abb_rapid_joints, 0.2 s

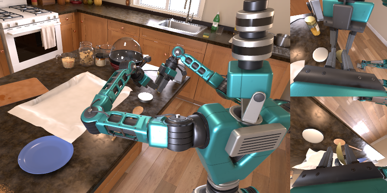R joints 79 -8 -48 51 -105 98 138, 525 108 132, -11 45 -89, -99 -9 8, 39. L joints 68 52 -54 99 -76 64 -38, 520 140 154, 27 -73 -63, -96 -27 -10, 20. Torso joints 200. Camera -408 508 700, 80 -29 -53, -28 -96 9
T_ROB_R: MoveAbsJ [79.0,-7.6,-48.1,50.9,-105.4,97.7,138.3], vmax, fine, tool0;
T_ROB_R: g_MoveTo 39.3;
T_ROB_L: MoveAbsJ [68.1,52.4,-54.3,98.7,-75.9,64.5,-37.9], vmax, fine, tool0;
T_ROB_L: g_MoveTo 20.3;
Set_torso [199.6];

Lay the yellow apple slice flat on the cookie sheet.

T_ROB_R: g_MoveTo 39.9;
T_ROB_L: g_MoveTo 19.7;
